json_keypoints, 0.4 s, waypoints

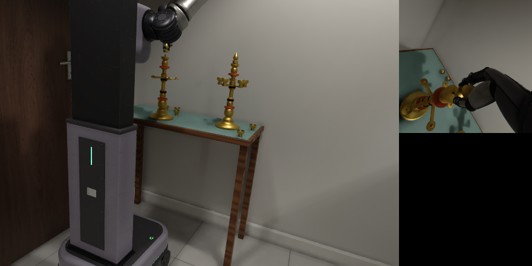R 400 28 1136, 0 0 -100, 97 25 0, 21, tips 12 19 104, 20 52 105, 5 54 105, -8 37 47. Base. Camera -908 -721 1089, 90 35 -25, 38 -92 10
{"arm": {"points": [399.5, 28.3, 1255.5, 379.7, 23.4, 1135.5, 419.7, 33.6, 1135.6], "thumb": [12.0, 18.9, 104.4], "index": [19.7, 52.1, 105.1], "middle": [4.7, 53.5, 104.8], "ring": [-8.3, 36.5, 46.6]}, "base": [0.0, 0.0, 0.000]}

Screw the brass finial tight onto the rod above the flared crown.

{"arm": {"points": [403.7, 29.9, 1247.5, 390.2, 26.5, 1127.5, 416.7, 33.5, 1127.5], "thumb": [12.9, 33.0, 101.4], "index": [19.2, 45.3, 103.0], "middle": [4.6, 46.9, 102.1], "ring": [-8.3, 36.6, 46.5]}}
